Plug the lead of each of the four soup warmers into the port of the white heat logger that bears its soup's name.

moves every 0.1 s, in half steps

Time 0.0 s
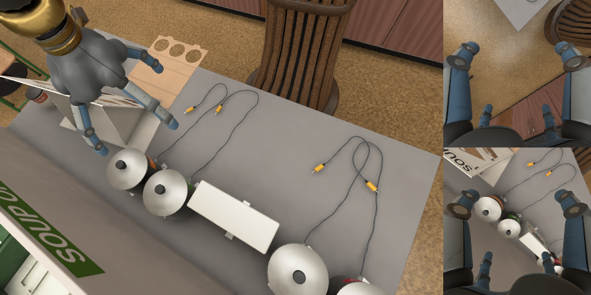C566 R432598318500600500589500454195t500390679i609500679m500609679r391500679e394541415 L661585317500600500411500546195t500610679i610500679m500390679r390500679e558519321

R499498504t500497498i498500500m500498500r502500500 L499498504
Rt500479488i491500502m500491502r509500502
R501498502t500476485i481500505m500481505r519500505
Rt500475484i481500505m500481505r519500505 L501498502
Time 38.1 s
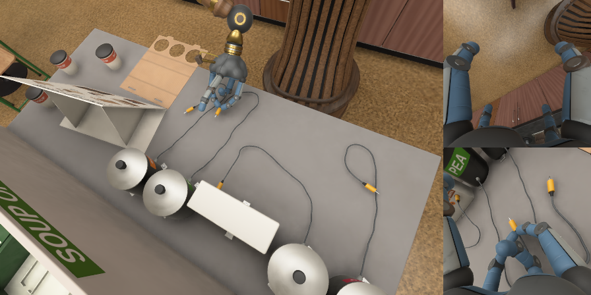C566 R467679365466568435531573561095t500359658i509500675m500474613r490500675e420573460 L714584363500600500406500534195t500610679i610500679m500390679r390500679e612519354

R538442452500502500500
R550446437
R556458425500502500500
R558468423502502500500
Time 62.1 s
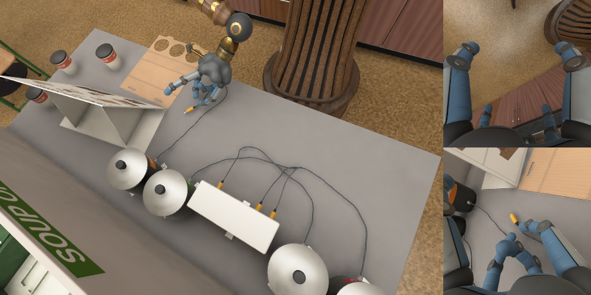C566 R445680376437568463559573534095t500359658i518501678m500474613r483501679e422586467 L714584363500600500406500534195t500610679i610500679m500390679r390500679e612519354

hold
hold
hold
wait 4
R494502497
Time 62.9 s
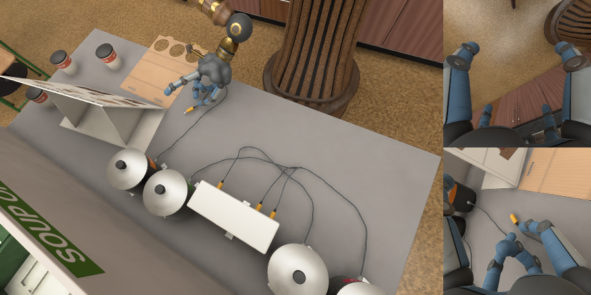C566 R445680375437568463559573535095t500359658i518501678m500474613r483501679e422586466 L715584363500600500406500534195t500610679i610500679m500390679r390500679e612519354

R487506492500502500500
R480512489
R476518487
R482518490
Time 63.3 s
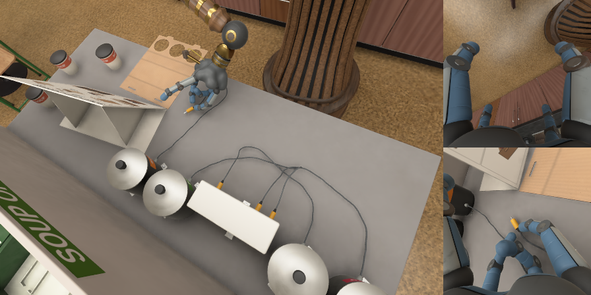C566 R441683373437568464559573534095t500359658i518501678m500474613r483501679e422587466 L715584363500600500406500534195t500610679i610500679m500390679r390500679e612519354

R491518495
R496512501
R498508502
R500504502i500500501r500500501
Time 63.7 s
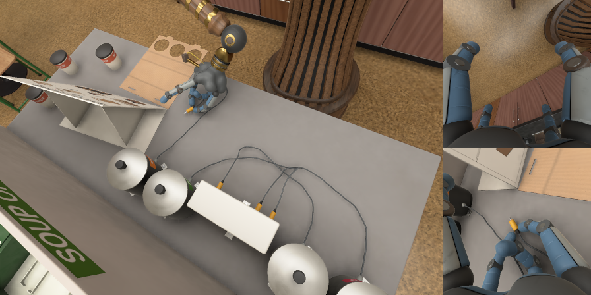C566 R440686372437568463559573534095t500359658i517499678m500474613r483499678e423588466 L715584363500600500406500534195t500610679i610500679m500390679r390500679e612519354

R500504502
Ri500502502r499502501
Ri500503502r498503501
Ri501505502r497505501
Ri503507501r496506501
Ri489505495r511504497
Ri483503490r517502490
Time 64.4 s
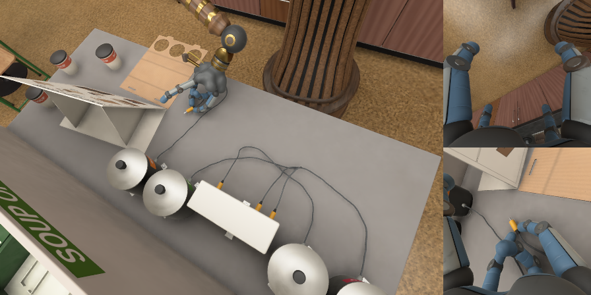C566 R440686372436568463559573534095t500359658i515499679m500474613r484500679e423588466 L715584363500600500406500534195t500610679i610500679m500390679r390500679e612519354

Ri485502491r515502491
Ri493501496r507502495
Ri495502497r505502497
Ri497502498r504502497
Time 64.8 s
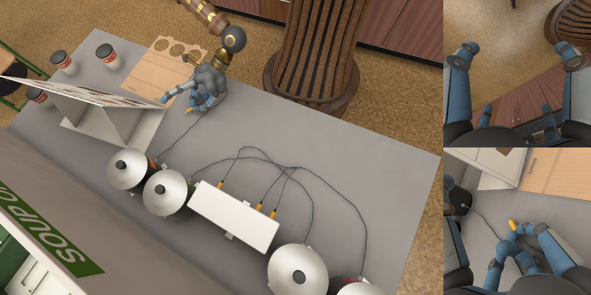C566 R439686372437568463559573534095t500359658i509500676m500474613r489500676e423588466 L715584363500600500406500534195t500610679i610500679m500390679r390500679e612519354

Ri498502499r503502498
hold
Ri499502500r502502499
Ri500502500
Ri501503501r501503500
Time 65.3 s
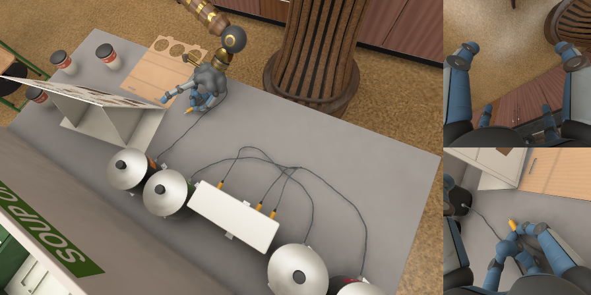C566 R440686372437568463559573534095t500359658i510500676m500474613r488500676e423588466 L715584363500600500406500534195t500610679i610500679m500390679r390500679e612519354

Ri502503501r500503500
Ri503503502r499503501
R500502502i487501492r513501493
Ri484501490r516500490
hold
Ri486501491r514501491
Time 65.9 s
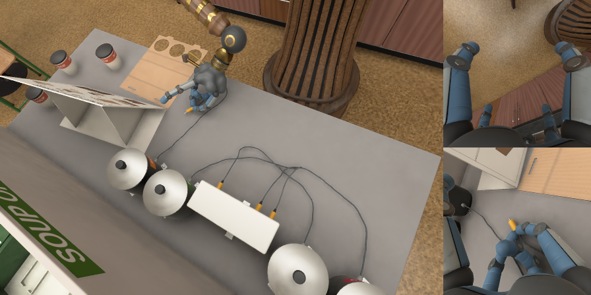C566 R440687372437568463559573534095t500359658i509499676m500474613r490499676e423588466 L715584363500600500406500534195t500610679i610500679m500390679r390500679e612519354

hold
hold
Rr513501491
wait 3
R502486500
R506468497
R512450488
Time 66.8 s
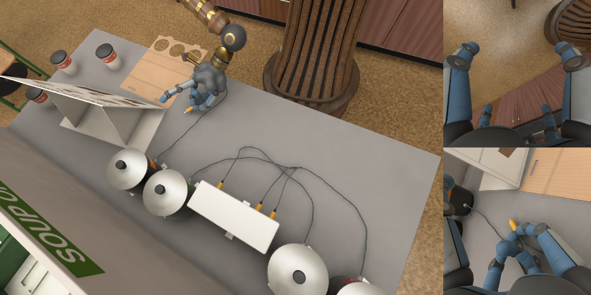C566 R440684372437568463559573534095t500359658i509500676m500474613r489500676e422587466 L714584363500600500406500534195t500610679i610500679m500390679r390500679e612519354

R521442477500496502500
R539442458502492502500
R550446440505488503500
R559456431505482503500
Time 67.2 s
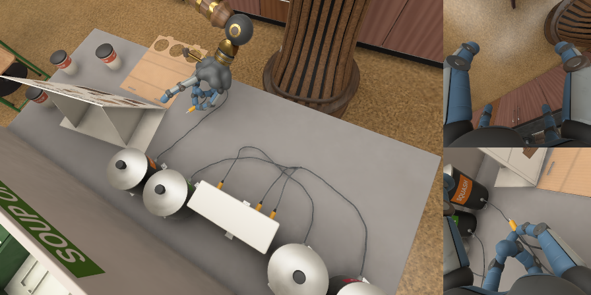C566 R448672363438568461556573539095t500359658i509500676m500474613r489500676e424581457 L714584363500600500406500534195t500610679i610500679m500390679r390500679e612519354

R562466427505480503500
R562474425505480503500
R564482424506478503500e538482428
R562488423506478503500e541482430
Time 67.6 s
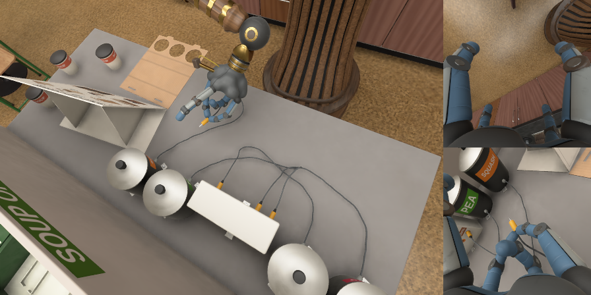C566 R461666345443569455547572550095t500359658i509500676m500474613r489500676e431577442 L715584363500600500406500534195t500610679i610500679m500390679r390500679e612519354

R562490423505476503500e543488435
R560492421505478503500e546490439
R557496419505478503500e550488438
R555500418504480501500
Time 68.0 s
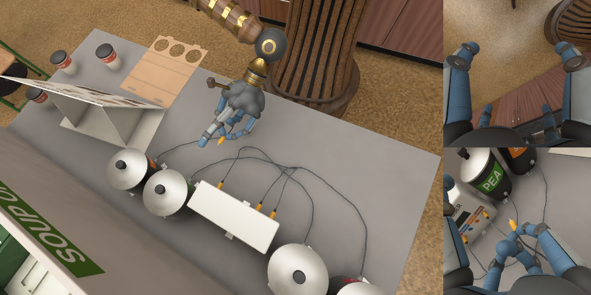C566 R475665327449569449536571561095t500359658i509500676m500474613r489500676e441574428 L715584363500600500406500534195t500610679i610500679m500390679r390500679e612519354

R551500416502480502500
R540502412502484502500
R530506411502488502500
R513514421500492500500
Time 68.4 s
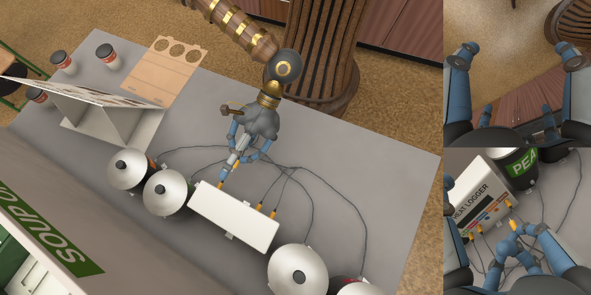C566 R484666307453570446527569567095t500359658i509500676m500474613r489500676e454574416 L715585363500600500406500534195t500610679i610500679m500390679r390500679e612519354

R499518436
R488520455
R484518472
R486514486
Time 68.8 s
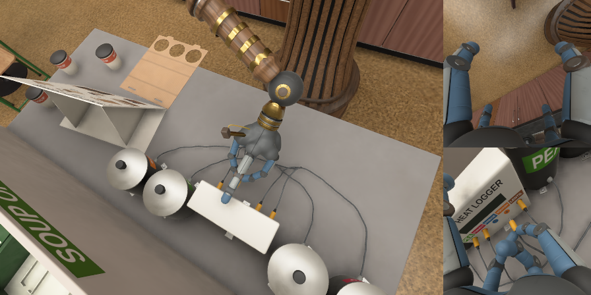C566 R484670296454570445526569567095t500359658i509500676m500474613r489500676e461577412 L715585363500600500406500534195t500610679i610500679m500390679r390500679e612519354

R491510493
R494506499
R496502501
hold
